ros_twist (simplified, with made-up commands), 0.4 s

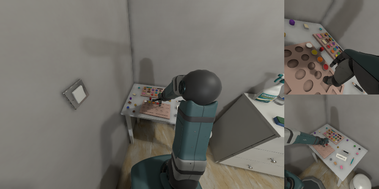R 558 -78 56, 1 0 -100, 98 -19 1, 22, tips 15 21 124, 15 73 125, 7 44 74. Base. Camera 22 160 687, 72 -11 -68, -15 -99 0

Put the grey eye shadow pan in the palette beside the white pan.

twist: {linear: {x: -0.161, y: -0.156, z: -0.001}, angular: {x: 0.01, y: -0.01, z: -0.41}}
gripper: {position: 0.022}
thumb: {thumb_x: 0.000, thumb_y: 0.000, thumb_z: 0.000}
index: {index_x: 0.000, index_y: 0.000, index_z: 0.000}
middle: {middle_x: 0.000, middle_y: 0.000, middle_z: 0.000}
cmd_vel: {linear: {x: 0.000, y: 0.000}, angular: {z: 0.000}}
